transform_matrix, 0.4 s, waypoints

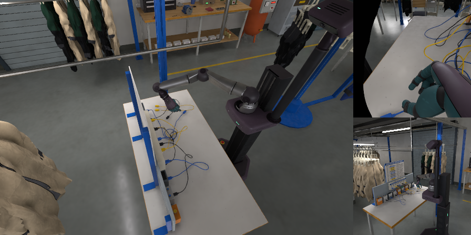R 442 -260 108, -61 3 -79, 6 100 0, 12, tips 16 28 124, 15 66 126, 6 43 74, -10 41 66, -21 40 59. Base. Camera 792 602 1087, -23 -61 -76, -94 34 1
matrix: -0.788 0.056 -0.613 0.442 0.046 0.998 0.032 -0.260 0.614 -0.003 -0.789 0.108; gripper: 0.012; thumb: 0.016 0.028 0.124; index: 0.015 0.066 0.126; middle: 0.006 0.043 0.074; ring: -0.010 0.041 0.066; little: -0.021 0.040 0.059
base: 0.000 0.000 0.000

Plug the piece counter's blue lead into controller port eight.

matrix: -0.650 -0.564 -0.509 0.424 -0.444 0.826 -0.347 -0.264 0.616 0.001 -0.788 0.070; middle: 0.006 0.043 0.075
